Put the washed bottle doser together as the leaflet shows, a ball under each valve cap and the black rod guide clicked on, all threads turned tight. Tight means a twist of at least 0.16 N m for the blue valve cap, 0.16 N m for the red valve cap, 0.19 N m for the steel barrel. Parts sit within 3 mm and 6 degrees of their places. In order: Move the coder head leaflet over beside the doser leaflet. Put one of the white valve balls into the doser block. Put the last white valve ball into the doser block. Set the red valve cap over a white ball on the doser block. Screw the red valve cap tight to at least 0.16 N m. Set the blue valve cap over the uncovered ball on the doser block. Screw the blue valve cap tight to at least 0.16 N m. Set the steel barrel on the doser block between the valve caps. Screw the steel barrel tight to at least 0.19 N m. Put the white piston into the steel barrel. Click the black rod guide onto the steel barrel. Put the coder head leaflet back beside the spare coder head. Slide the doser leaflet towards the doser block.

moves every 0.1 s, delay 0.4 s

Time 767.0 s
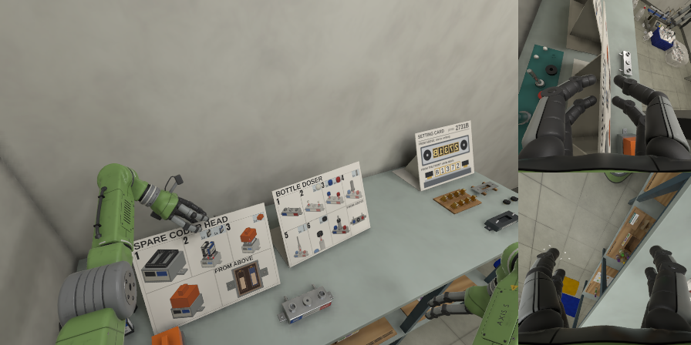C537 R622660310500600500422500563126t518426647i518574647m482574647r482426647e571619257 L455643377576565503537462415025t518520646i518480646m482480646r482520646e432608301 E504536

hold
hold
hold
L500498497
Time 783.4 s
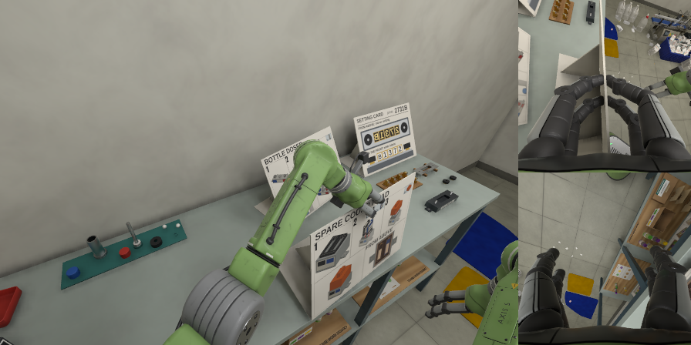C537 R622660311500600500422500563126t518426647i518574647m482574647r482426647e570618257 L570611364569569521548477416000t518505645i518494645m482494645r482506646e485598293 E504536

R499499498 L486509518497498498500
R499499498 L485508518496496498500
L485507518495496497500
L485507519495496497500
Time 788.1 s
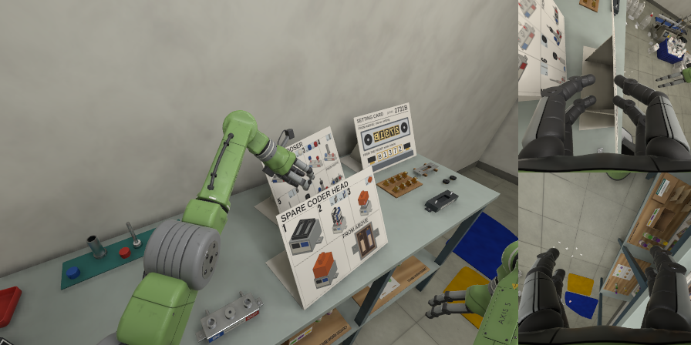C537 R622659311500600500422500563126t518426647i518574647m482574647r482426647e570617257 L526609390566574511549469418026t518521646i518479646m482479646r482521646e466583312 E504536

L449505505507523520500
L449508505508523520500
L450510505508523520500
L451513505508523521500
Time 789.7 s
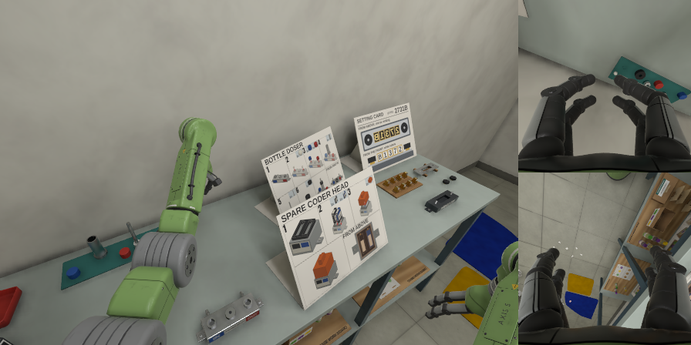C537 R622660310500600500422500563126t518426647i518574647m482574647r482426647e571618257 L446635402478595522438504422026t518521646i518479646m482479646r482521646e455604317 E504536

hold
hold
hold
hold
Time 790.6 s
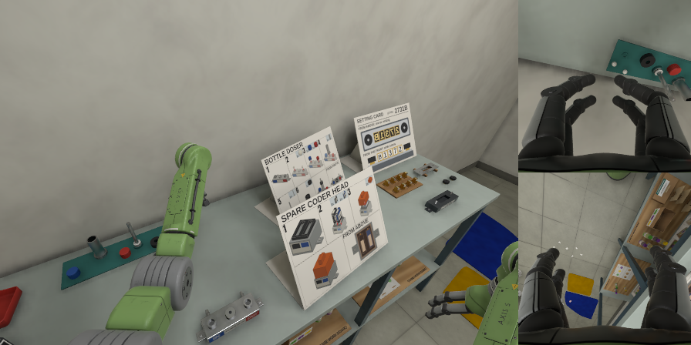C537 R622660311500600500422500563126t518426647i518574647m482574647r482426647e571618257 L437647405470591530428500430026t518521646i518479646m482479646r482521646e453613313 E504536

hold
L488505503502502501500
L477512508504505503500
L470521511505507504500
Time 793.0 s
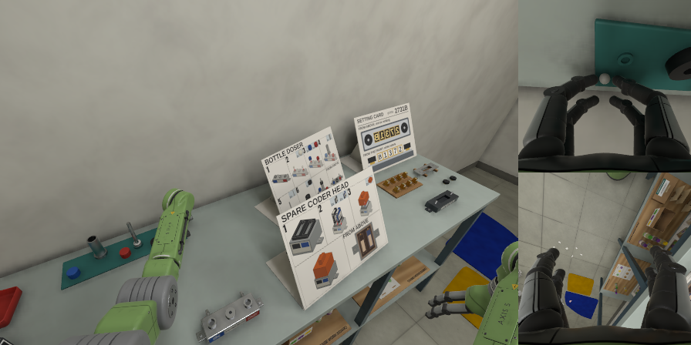C537 R622660311500600500422500563126t518426647i518574647m482574647r482426647e571618257 L419680414468582547417500444020t518518646i518482646m482483646r482517646e445623307 E504536

L500501499t501502501
hold
L500502498t500502501
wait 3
Lt500495500i500504500m500504500r500495500
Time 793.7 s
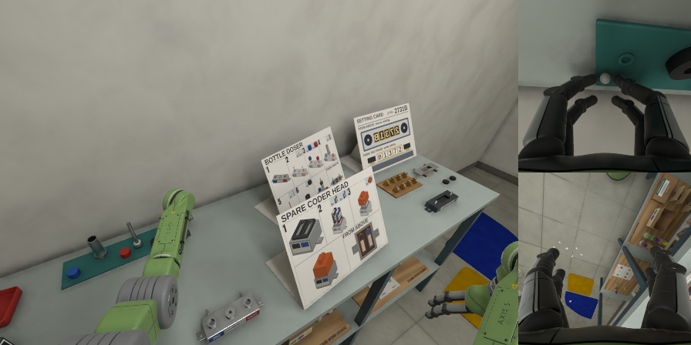C537 R622660311500600500422500563126t518426647i518574647m482574647r482426647e571618257 L419680414467582547417500444021t519519646i518481646m482481646r482519646e445623308 E504536

hold
L500502498t500495500i500504500m500504500r500495500
Lt501494499i500499500m500504500r500495500
Lt501494499m500504500r500496500
Lt501497499i500504499m500502499r500497499
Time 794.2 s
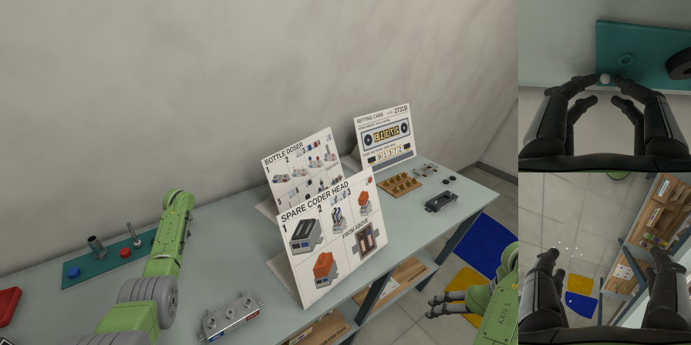C537 R622660311500600500422500563126t518426647i518574647m482574647r482426647e571618257 L419680414467582547417499444018t518517647i518483646m482484646r482516647e445623308 E504536

Lt500493497i500511497m500507497r500493497
Lt500492497m500507497r500493497
hold
Li500511497m500504499r500496499
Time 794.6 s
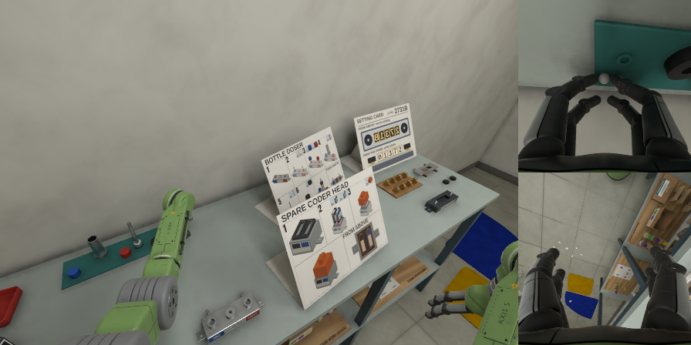C537 R622660311500600500422500563126t518426647i518574647m482574647r482426647e571618257 L419680414467582547417499444016t518515647i518483647m482488646r482511646e445623308 E504536

Lt501492497i500512496m500505498r500495498
Lt501491497i500514495m500506498r500494497
hold
L501495495
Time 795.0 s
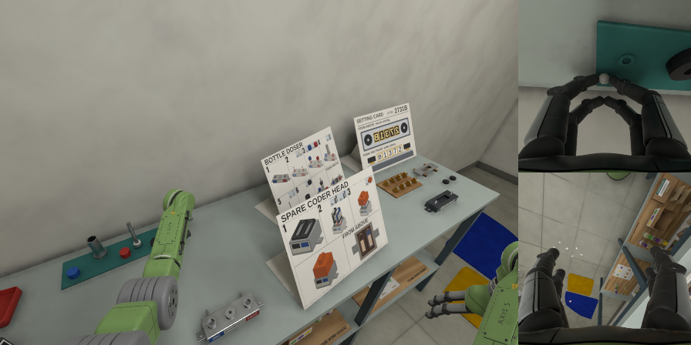C537 R622660311500600500422500563126t518426647i518574647m482574647r482426647e571618257 L419680414468582547417500444012t518513646i518485646m482493644r482506644e445623307 E504536

L503482490
L509472481501499500500t500493497i500512495m500504498r500496498
L517473467501498500500t500492496i500514494m500506497r500494497
L522478456500497500500t500491496e512528469
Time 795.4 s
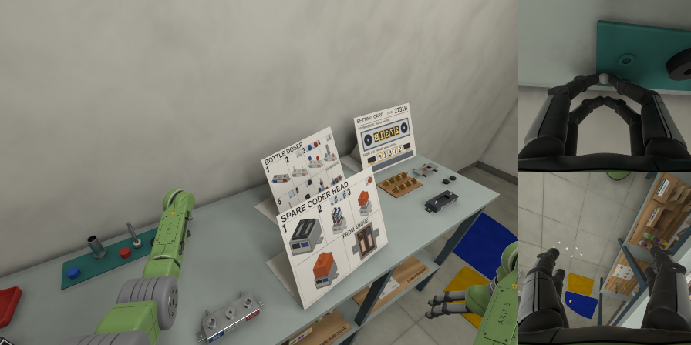C537 R622660311500600500422500563126t518426647i518574647m482574647r482426647e571618257 L419679414468582547417500444011t518512646i518485647m482493644r482506644e445623307 E504536

L524481453499497500500e512526469
L525484453499497500500e511521470
L525487453499497500500e511517470
L524489452499497500500e510515470
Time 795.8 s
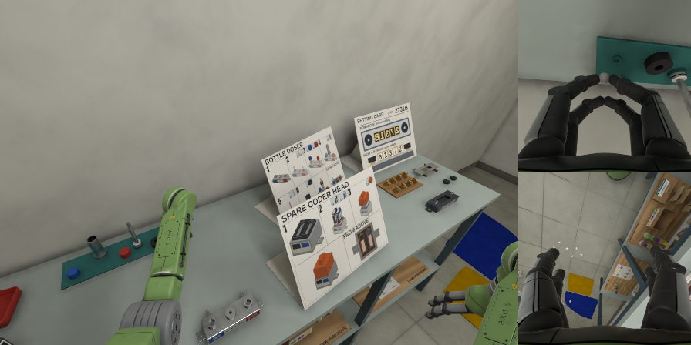C537 R622660310500600500422500563126t518426647i518574647m482574647r482426647e571618257 L426668401467582547419501442011t519512646i518486646m482494644r482506644e449634295 E504536

L524490451499497500500e509514470
L525491452499497500500e508512471
L525491452499496500500
L525492451
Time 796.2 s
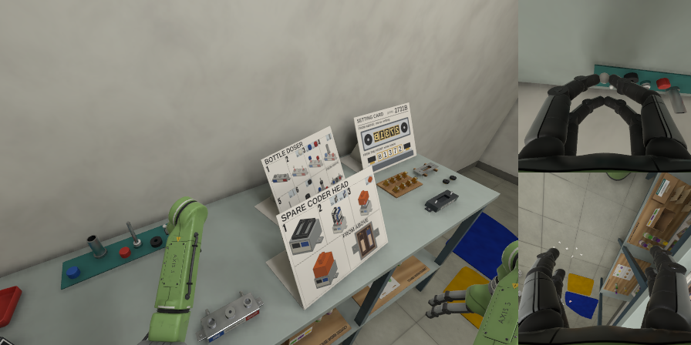C537 R622659311500600500422500563126t518426647i518574647m482574647r482426647e571618257 L436662380465582546421500439011t519512646i518486646m482494644r482506644e453643281 E504536

L525494451499497500500
L525495451499497500500
L525495451499497499500
L525497451499497499500
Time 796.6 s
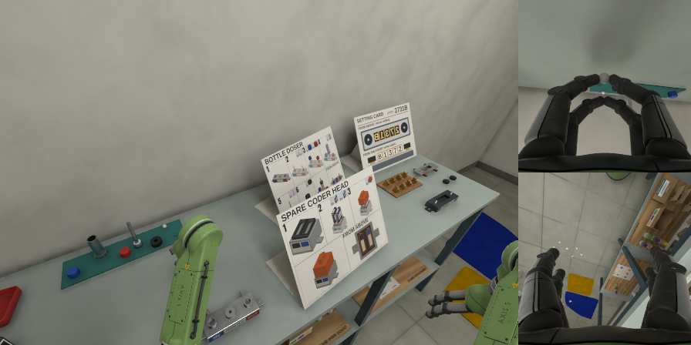C537 R622659311500600500422500563126t518426647i518574647m482574647r482426647e571618257 L446659362463581545423500436011t519512646i518486646m482494644r482506644e456647271 E504536

L525500451499497500500
L521505458499497500500
L514510470
L507511483499498500500
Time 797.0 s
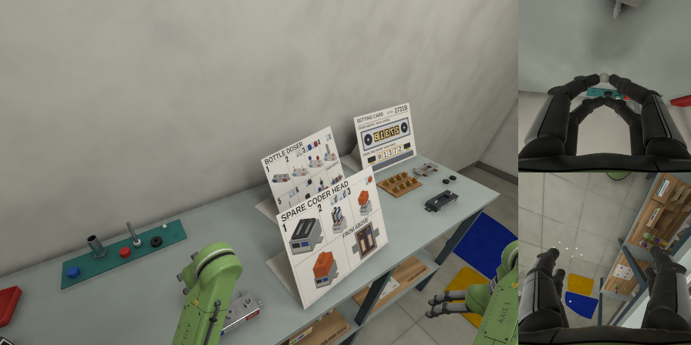C537 R622659311500600500422500563126t518426647i518574647m482574647r482426647e571618258 L459656338462582543426501433011t519512646i518486646m482494644r482506644e456649254 E504536

L502506493
Lt499492497i501512495m500504498r500496498
Lt499495498i501508497m500500501r500499500
L500500499500500499500t500496499i501506498m500499501r500501501
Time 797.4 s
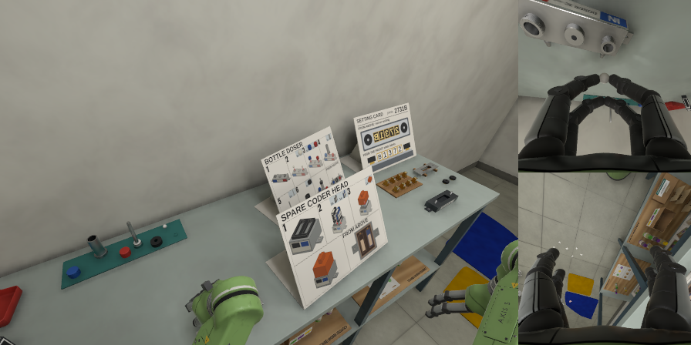C537 R622659311500600500422500563126t518426647i518574647m482574647r482426647e571618258 L466660325460581542428500431011t519512646i518486646m482494644r482506644e453649246 E504536

Li501506498
Li501506498
L499504498i501506498
L500513496i501506498
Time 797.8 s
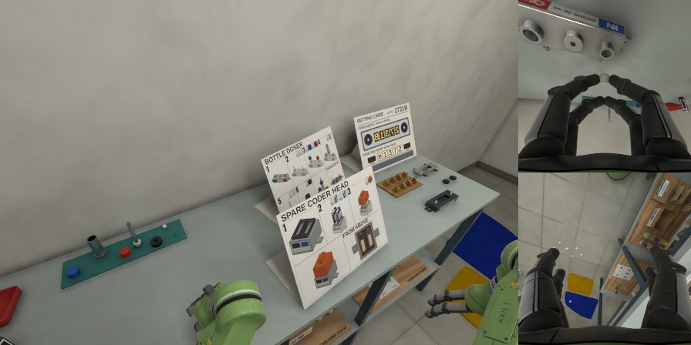C537 R622660311500600500422500563126t518426647i518574647m482574647r482426647e571618258 L466660324460582541428500430011t518513646i518486646m482493645r482506644e453649245 E504536

L500517495i501506498
L500517497i502506498
L500514498i502506498
L499511499i502506498
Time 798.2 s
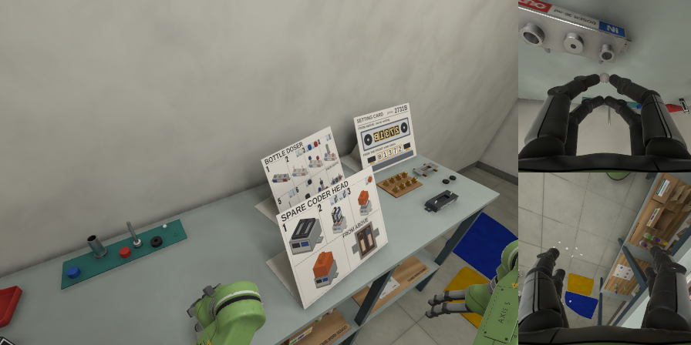C537 R622659311500600500422500563126t518426647i518574647m482574647r482426647e571618258 L466662324460582541428500430012t518513647i518486647m482492645r482507645e452649245 E504536

L499507499i502506498
Li502506498
Li502506498
Li502506498
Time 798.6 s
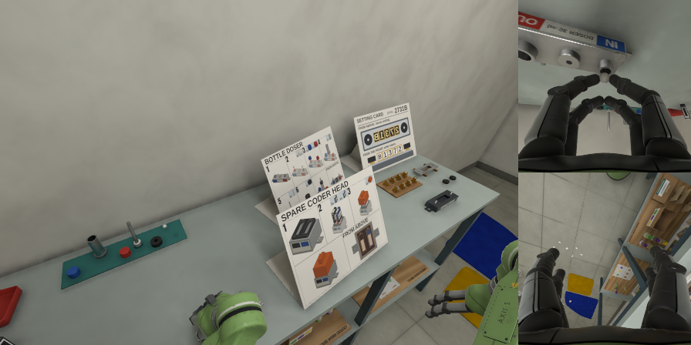C537 R622659311500600500422500563126t518426647i518574647m482574647r482426647e571618258 L466669323460582541428500430012t518513647i518486647m482492645r482507645e450650241 E504536

Li502506498
Lt500498499i501503499
Lt500501500i500501500
Li500499500m500499500r500501500
Lt500501500i500498500m500498500r500502500
Lt500502500i500497500m500497500r500503500
Lt500503500i500497500m500496500r500504500
Lt500505500i500495500m500492501r500509501
Li500498499m500492501r500509501
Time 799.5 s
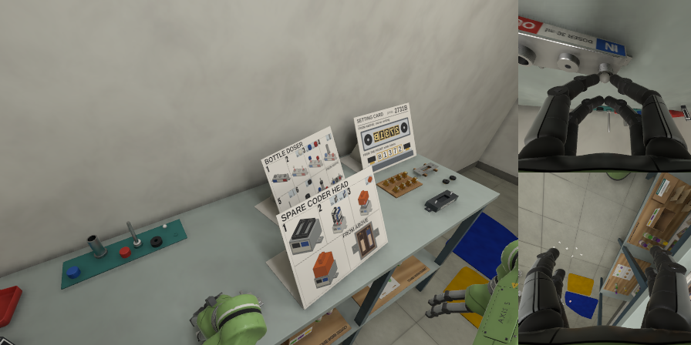C537 R622659311500600500422500563126t518426647i518574647m482574647r482426647e571618258 L466670323460582541428500430014t518515647i518484647m482492645r482508645e450650241 E504536

Lm500493501r500507501
hold
Li500500501
hold
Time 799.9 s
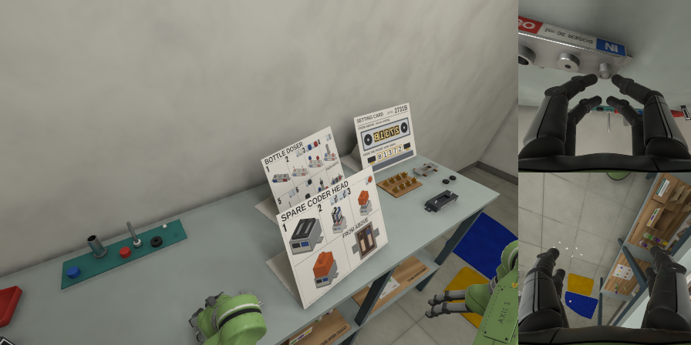C537 R622659311500600500422500563126t518426647i518574647m482574647r482426647e571618258 L466670323460582541428500430021t518518647i518481647m482487645r482512645e450650241 E504536

hold
L495490505t500501500i500499500m500498501r500502501
L490482512500501500500
L482483524m500499500
L475488536500501500500r500501500
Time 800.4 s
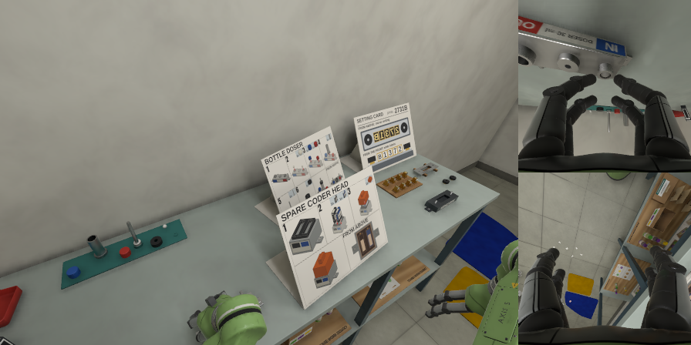C537 R622659311500600500422500563126t518426647i518574647m482574647r482426647e571618258 L466670323460582541428500430024t518520647i518480647m482481646r482519646e450650241 E504536

L471492541
L470494541501501500500
L470496541501502501500
L471496541
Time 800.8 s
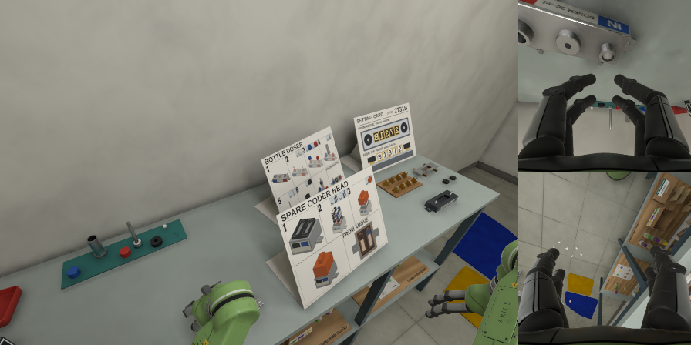C537 R622659311500600500422500563126t518426647i518574647m482574647r482426647e571618258 L461664332461582541428500431026t518521647i518479647m482479647r482521647e454650248 E504536

L471496541501501500500
L471497541
L471498541501502500500
L471498541
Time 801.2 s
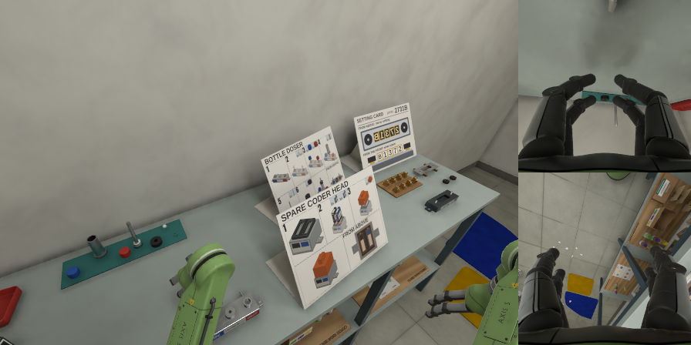C537 R622659311500600500422500563126t518426647i518574647m482574647r482426647e571618257 L450662348461582541427500432026t518521647i518479647m482479646r482521647e455649257 E504536

L470499541
L471499541501502500500
L471500541
L471501541
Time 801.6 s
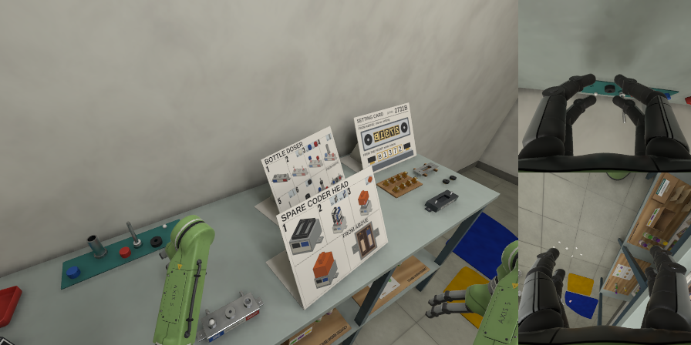C537 R622659311500600500422500563126t518426647i518574647m482574647r482426647e571618257 L436661368462582542425500433026t518521647i518479647m482479646r482521647e453644276 E504536

L471502541501501501500
L472503541501502500500
L472504541
L473506538501502500500
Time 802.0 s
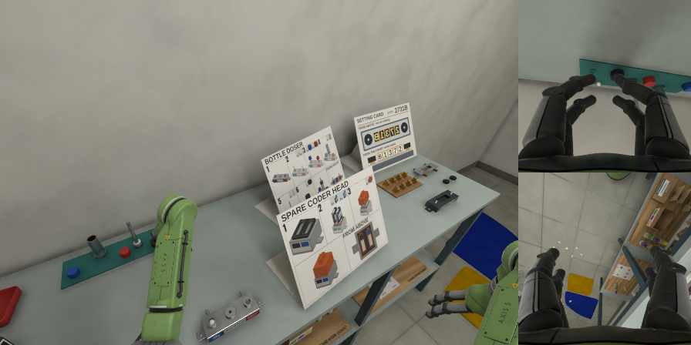C537 R622659311500600500422500563126t518426647i518574647m482574647r482426647e571618257 L425661384463583542424500435026t518521647i518479647m482479646r482521647e450639286 E504536

L480510528
L488513517
L495509507
hold
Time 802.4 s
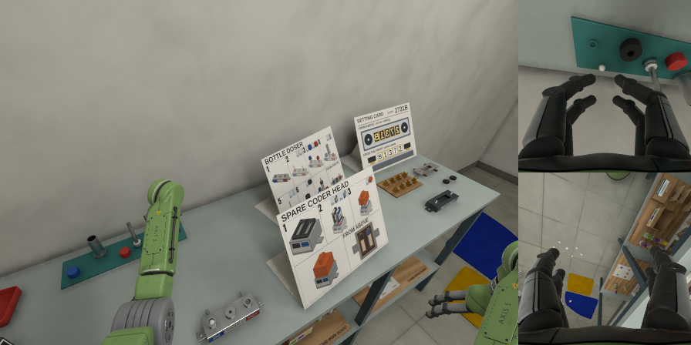C537 R622659311500600500422500563126t518426647i518574647m482574647r482426647e571618257 L412663403463583543424499436026t518521647i518479647m482479646r482521647e444628301 E504536

hold
hold
hold
hold
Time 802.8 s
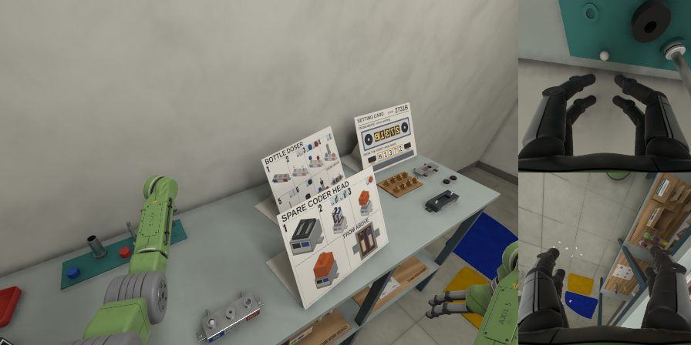C537 R622659310500600500422500563126t518426647i518574647m482574647r482426647e571618257 L406667412464582544423500437026t518521647i518479647m482479646r482521647e441620308 E504536

hold
L500499500
hold
hold
hold
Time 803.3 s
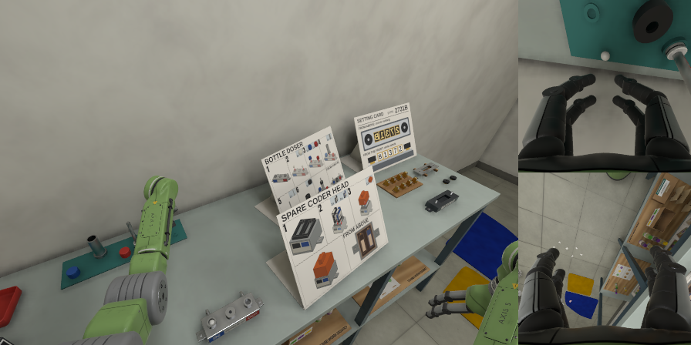C537 R622659311500600500422500563126t518426647i518574647m482574647r482426647e571618257 L406667412464582544423500437026t518521647i518479647m482479646r482521647e441621308 E504536

L500510498t500497499i500503499m500502500r500497499
L499520498t500493498i500509497m500507498r500491497
L499523499t500498499i500502499m500501499r500498499
L500519499i500499501m500499501r500501501
L500515498t500503501
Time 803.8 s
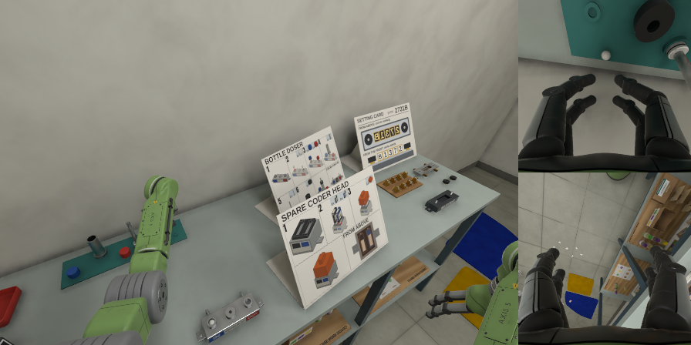C537 R622659311500600500422500563126t518426647i518574647m482574647r482426647e571618257 L406667412464582544423500437026t518521647i518479647m482479646r482521647e441620308 E504536

L500509498i500498501m500499501
L500504499
hold
hold
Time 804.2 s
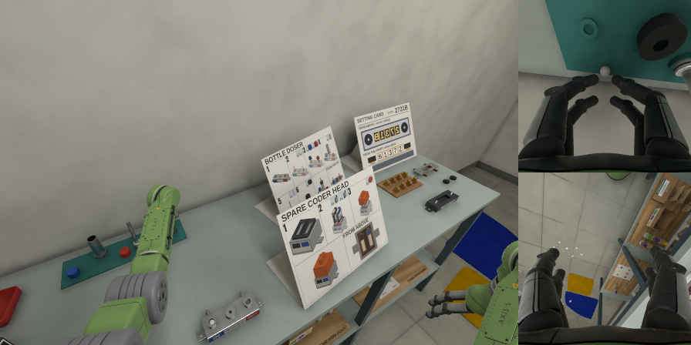C537 R622659311500600500422500563126t518426647i518574647m482574647r482426647e571618257 L406677412464582544423500437020t518518646i518482646m482481646r482518646e441621308 E504536

hold
Lt500497500i500502500m500503500r500497500
Lt500495500i500504500m500505500r500495500
Lm500505500r500495500
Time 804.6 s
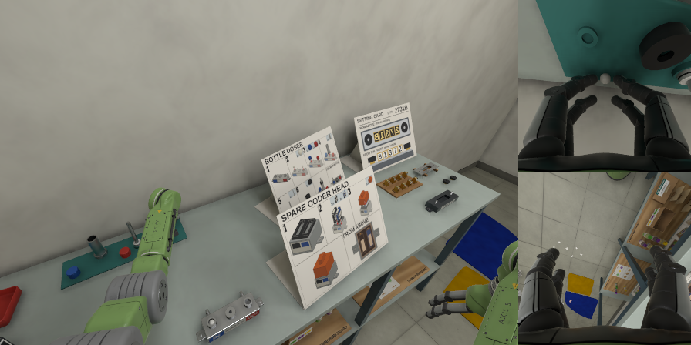C537 R622659311500600500422500563126t518426647i518574647m482574647r482426647e571618257 L406679412464582544423500437022t518519647i518482646m482481647r482519647e440621309 E504536

Lt500494500i500505500m500506500r500495500
Lt500495500i500505500m500505500r500496500
Li500505500
Lt500497498i500506498m500504498r500496498
Lt500494497i500511495m500508496r500491496
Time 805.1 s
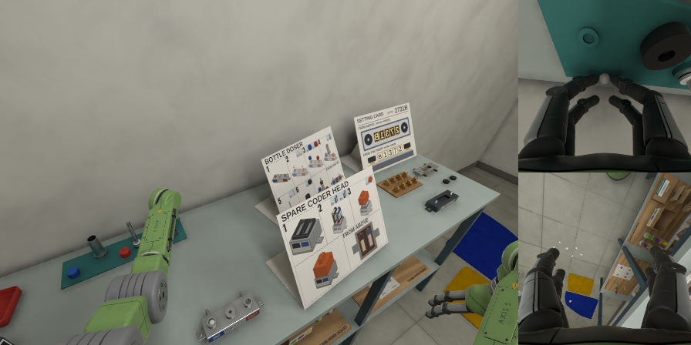C537 R622659311500600500422500563126t518426647i518574647m482574647r482426647e571618257 L406679413464582544423500437015t518515647i518484647m482485647r482514647e440621309 E504536

hold
Lt500492497i500513495m500508497r500492497
Lt500492496i500513495m500507497r500493497
Lt500491497i500514495m500508497r500492497
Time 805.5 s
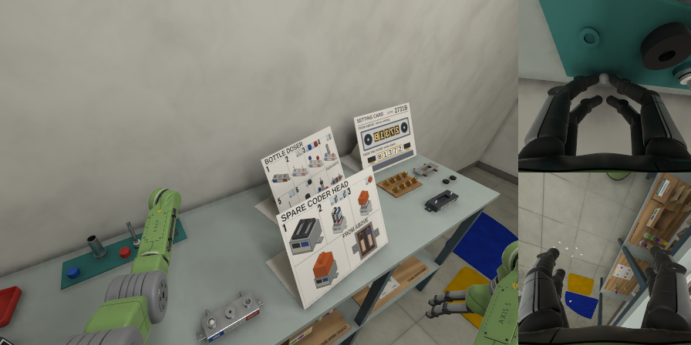C537 R622659311500600500422500563126t518426647i518574647m482574647r482426647e571618257 L406679413464582544423500437012t518513647i518485647m482491646r482510646e440621309 E504536

hold
L500498497
L504488494
L510476490t500492496i500512495m500506497r500495497
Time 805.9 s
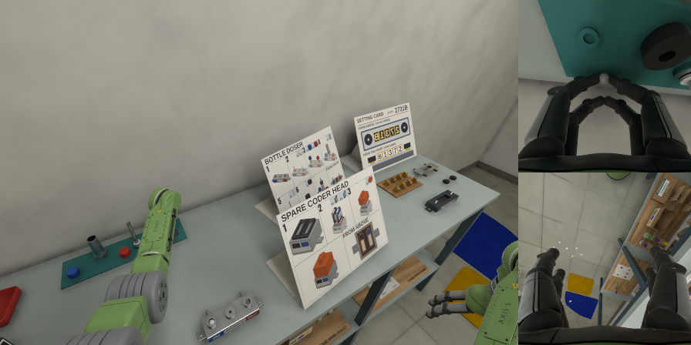C537 R622659311500600500422500563126t518426647i518574647m482574647r482426647e571618257 L406679412464582544423500437011t518512646i518486646m482494644r482506644e440621308 E504536

L521473480t500493497i500510496m500504498r500496498
L532477470t500492497i500512496m500505498r500495498
L538482464t500491496i500513495m500507497r500493497
L539486464i500514494m500508496r500492496
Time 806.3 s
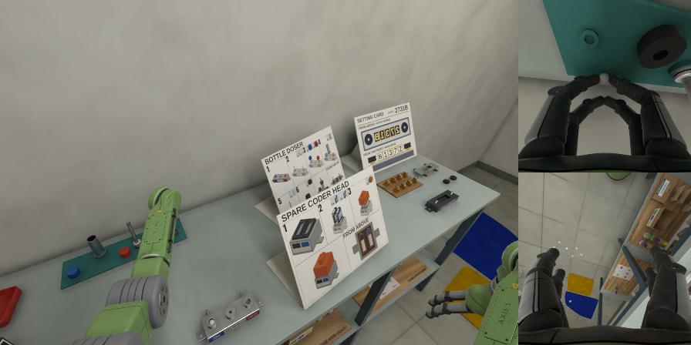C537 R622659310500600500422500563126t518426647i518574647m482574647r482426647e571618257 L408674410464582544423500437011t518512647i518486647m482494645r482506645e442624305 E504536

L540489464500500500500
Re501499501 L539490464e516519475
L539492464
L540492463
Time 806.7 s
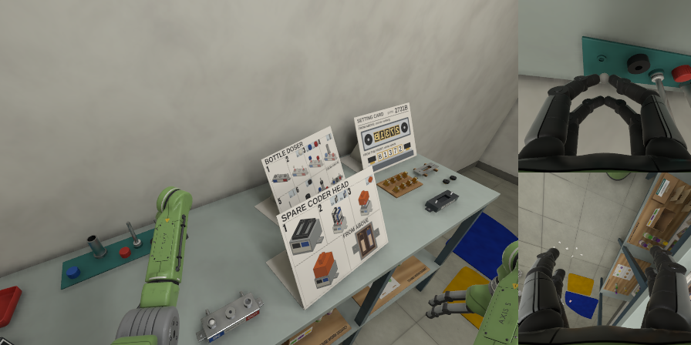C537 R622659311500600500422500563126t518426647i518574647m482574647r482426647e571618257 L421667398464582545422500437011t518512647i518486647m482494644r482506644e447632297 E504536

L540492463
L540494463
L540495463
L540495463
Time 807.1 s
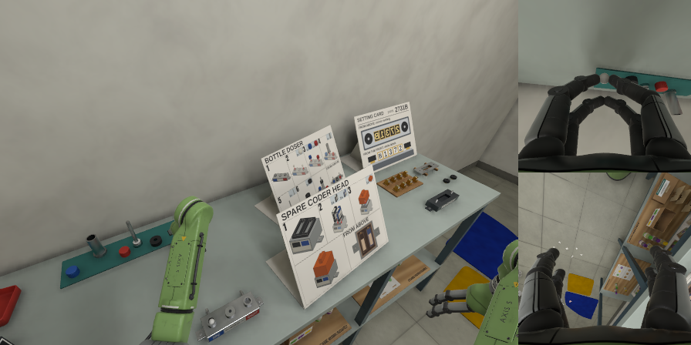C537 R622658311500600500422500563126t518426647i518574647m482574647r482426647e571616257 L441662380464582545422500437010t518512647i518486646m482494644r482506644e455641281 E504536

L540496464
L539497464
L539498463
L540499463
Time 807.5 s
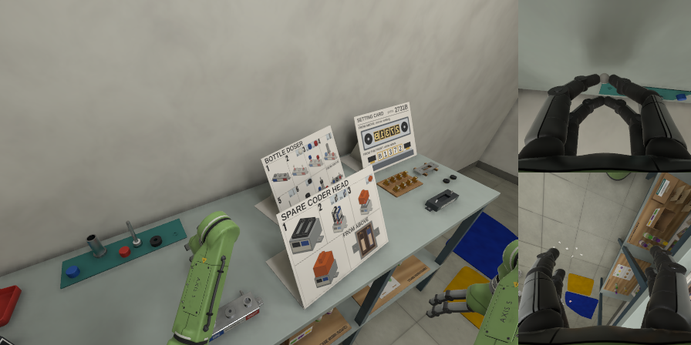C537 R622659311500600500422500563126t518426647i518574647m482574647r482426647e571616257 L459660365464582545422500437010t518512647i518486646m482494644r482506644e460644271 E504536

L540502463
L538504464
L529509472
L519512482
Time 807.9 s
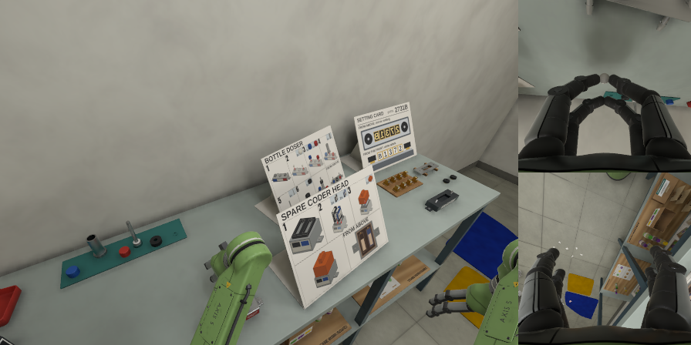C537 R622659311500600500422500563126t518426647i518574647m482574647r482426647e571616257 L476659349464581545422500437010t518512647i518486646m482494644r482506644e463645263 E504536

L509509491
Lt500493498i500510497m500503499r500497499
Lt500496498i500506498m500501500r500500501
hold
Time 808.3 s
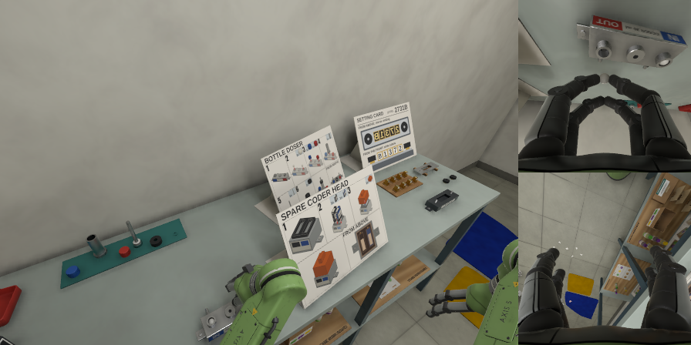C537 R622659311500600500422500563126t518426647i518574647m482574647r482426647e570616258 L489662337463581545422500437010t518512647i518486646m482494644r482506644e465645258 E504536

Lm500501499r500499499
hold
L499499499
L498499499
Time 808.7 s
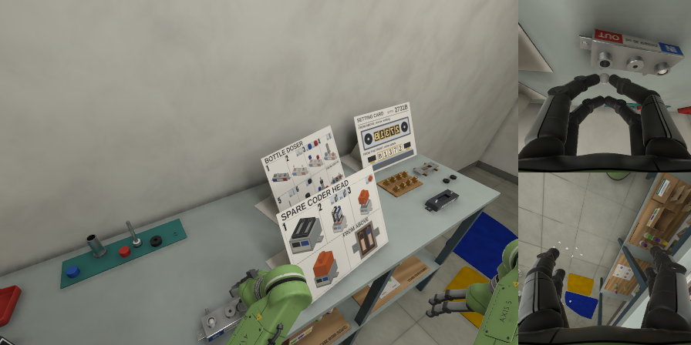C537 R622659311500600500422500563126t518426647i518574647m482574647r482426647e571616257 L490663337464582545422500437011t518513647i518486647m482493645r482507645e465645257 E504536

hold
hold
hold
L499506499
L500513499
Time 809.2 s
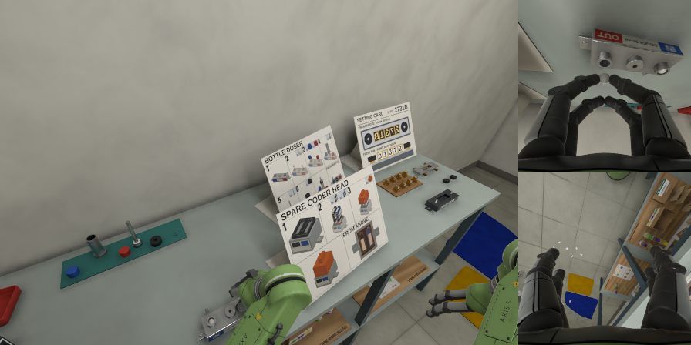C537 R622659311500600500422500563126t518426647i518574647m482574647r482426647e570616258 L489663337464582545422500437012t518513646i518486647m482493644r482507645e465645258 E504536

L499513500
L499509500
L499505499
hold
hold
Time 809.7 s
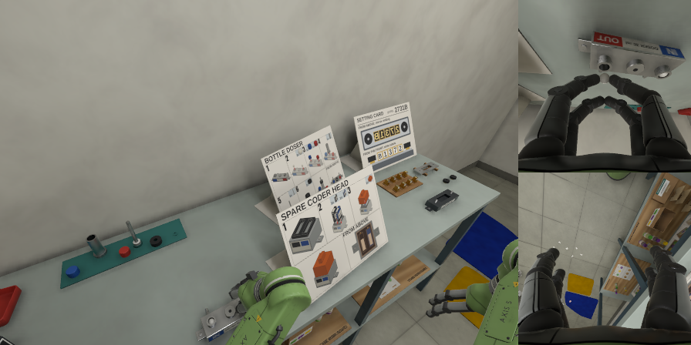C537 R622659311500600500422500563126t518426647i518574647m482574647r482426647e570616258 L490666337464582544422500437012t518513646i518486647m482493644r482507645e464646257 E504536

hold
Lt500498499i500503499m500501500r500499500
Lt500499500i500501500m500501500r500499500
Lt500501500i500499500m500499500r500501500
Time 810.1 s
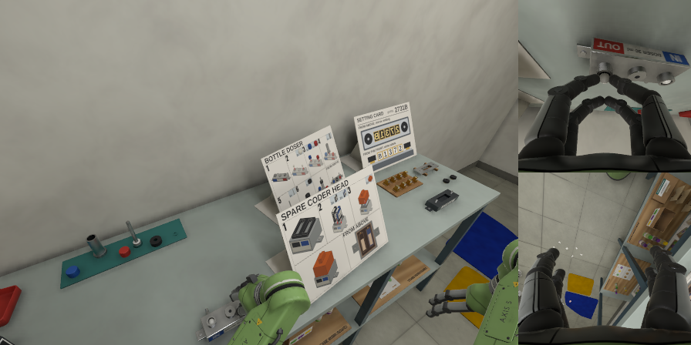C537 R622659311500600500422500563126t518426647i518574647m482574647r482426647e571616258 L489669337464582545422500437012t518513646i518486647m482493644r482507645e463646256 E504536

L499499499t500502500i500498500m500498500r500502500
Lt500502500i500498500m500497500r500503500
Lt500503500i500497500m500497500r500503500
Lt500504500i500496500m500492501r500508501
Lm500491501r500509501
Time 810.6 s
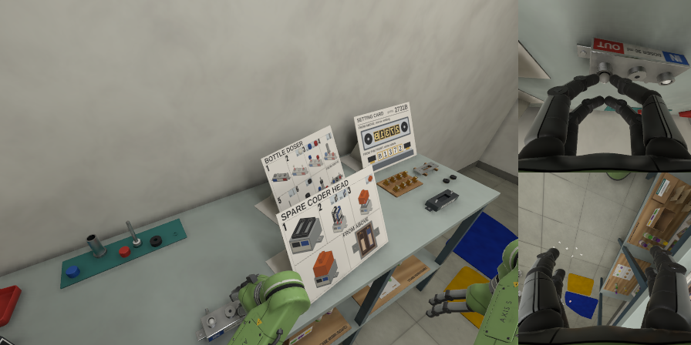C537 R622659311500600500422500563126t518426647i518574647m482574647r482426647e571616257 L489669337464582545422500437015t518515647i518484647m482492645r482508645e463646256 E504536

Lt500502500
Lt500501500m500495501r500504501
Lr500502501
hold
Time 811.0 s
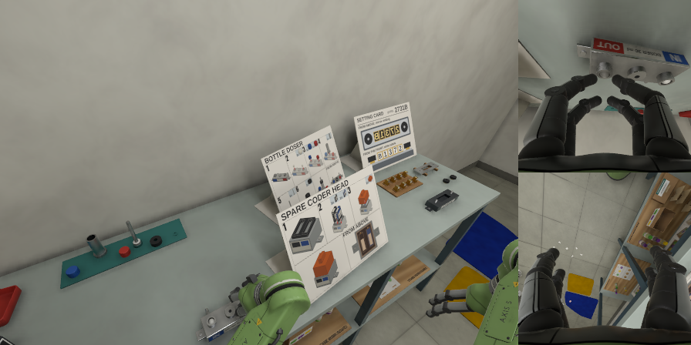C537 R622659311500600500422500563126t518426647i518574647m482574647r482426647e571616258 L489669337464582545422500437022t518518647i518481647m482487645r482514645e463646256 E504536

Lr500501500
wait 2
L492490502499494499500t500505500i500495499m500495500r500505500
L483481506498486498500t500510500i500490499m500490500r500510500
L469483513497476496500i500491500
L457489518496467494500
